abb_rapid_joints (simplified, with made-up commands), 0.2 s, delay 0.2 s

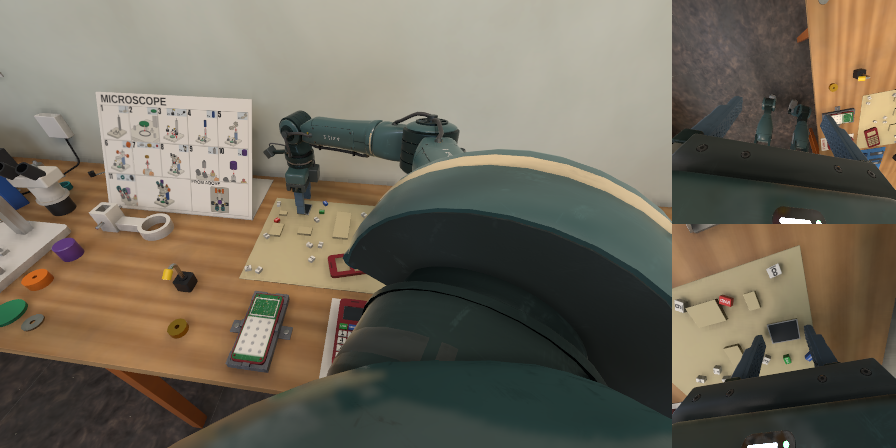R joints 60 66 -65 68 -99 82 -23, 474 -522 811, 0 0 -100, 40 -92 0, 55. L joints 121 24 -98 83 -63 98 -122, 471 96 1120, 0 0 -100, 0 -100 0, 110. Torso joints 353. Base. Head -57 43. Camera 75 -69 1286, 40 -61 -68, -84 -55 0
T_ROB_R: MoveAbsJ [59.6,66.1,-65.4,68.3,-99.5,82.3,-23.1], v10, fine, tool0;
T_ROB_R: g_MoveTo 55.0;
T_ROB_L: MoveAbsJ [121.1,24.3,-98.4,82.7,-62.6,98.3,-121.7], v10, fine, tool0;
T_ROB_L: g_MoveTo 110.0;
Set_torso [353.0];
Set_base [0.0,0.0,0.0];
Set_head [-56.9,43.0];

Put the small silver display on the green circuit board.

T_ROB_R: MoveAbsJ [58.4,65.4,-65.7,67.3,-99.6,80.7,-22.8], v40, fine, tool0;
Set_base [-0.1,0.2,0.0];
Set_head [-56.8,43.0];
